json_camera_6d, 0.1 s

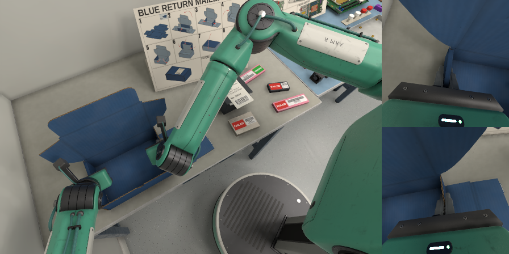R -105 52 701, -31 -13 94, 87 -43 23, 2. L -307 158 653, -30 -4 95, 86 -45 25, 10. Base. Camera 690, 2 -45 -89
{"right": {"position": [-0.105, 0.052, 0.701], "rotation": [-0.379, -0.892, -0.247, 0.872, -0.433, 0.227], "gripper": 0.002}, "left": {"position": [-0.307, 0.158, 0.653], "rotation": [-0.421, -0.891, -0.170, 0.858, -0.452, 0.245], "gripper": 0.010}, "base": [0.000, 0.000, 0.000]}

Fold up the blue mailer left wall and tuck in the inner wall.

{"right": {"position": [-0.105, 0.051, 0.703], "rotation": [-0.381, -0.882, -0.276, 0.871, -0.443, 0.214], "gripper": 0.000}, "left": {"position": [-0.308, 0.166, 0.667], "rotation": [-0.430, -0.887, -0.171, 0.853, -0.461, 0.247], "gripper": 0.008}, "base": [0.000, 0.000, 0.000]}
